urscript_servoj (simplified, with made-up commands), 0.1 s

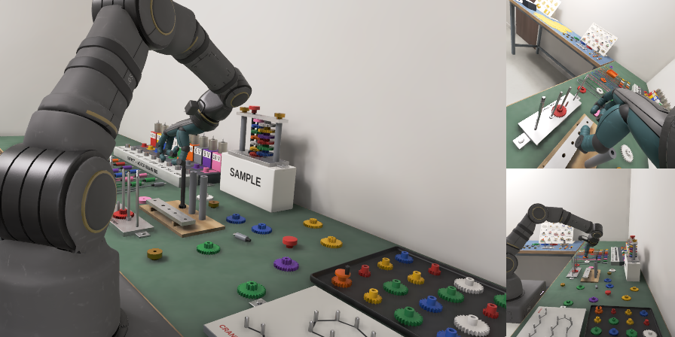R joints -41 32 -12 82 -128 -73 97, 371 349 130, -28 0 -96, -16 99 5, 15, tips 14 20 90, 14 59 91, 5 36 62. Torso joints 522. Base. Camera -53 -466 333, 61 76 -22, 79 -61 7
servoj([-0.7108, 0.5611, -0.2113, 1.4375, -2.2340, -1.2801, 1.6924])
rq_move(208)
set_thumb([0.014, 0.020, 0.090])
set_index([0.014, 0.059, 0.091])
set_middle([0.005, 0.036, 0.062])
set_torso([0.522])
set_base([0.000, 0.000, 0.0000])

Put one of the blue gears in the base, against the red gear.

servoj([-0.6218, 0.6126, -0.2657, 1.3900, -2.1724, -1.2239, 1.7393])
rq_move(209)
set_index([0.014, 0.058, 0.091])
set_middle([0.005, 0.036, 0.063])
set_base([0.000, 0.000, 0.0001])
